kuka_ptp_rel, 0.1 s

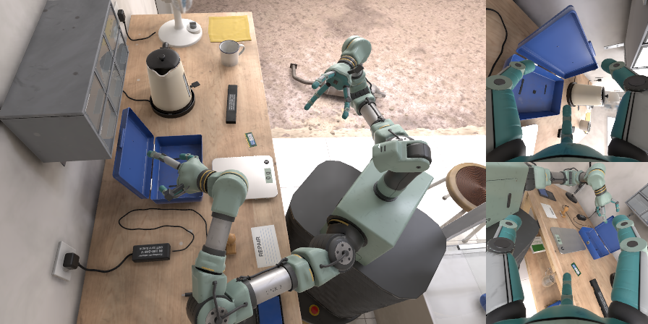R joints 66 42 -7 120 -78 96 -133, 328 -131 220, -11 96 -25, 99 14 10, 142, tips 0 -82 147, 71 41 147, -71 41 147. L joints 117 68 -78 126 -152 103 42, 530 358 208, 90 13 -41, 37 25 89, 111, tips 0 66 147, 54 -31 147, -54 -31 147. Torso joints 163. Camera 94 571 962, 32 -41 -85, -76 -65 3

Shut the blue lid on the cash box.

L: PTP_REL {A1 -1.44, A2 0.92, A3 0.51, A4 -3.10, A5 1.50, A6 -3.45, A7 -1.85}
L: GRIP(95.5)
L: SET_thumb({thumb_x 0.0, thumb_y -2.9, thumb_z 0.0})
L: SET_index({index_x -2.8, index_y 1.5, index_z 0.0})
L: SET_middle({middle_x 2.8, middle_y 1.4, middle_z 0.0})
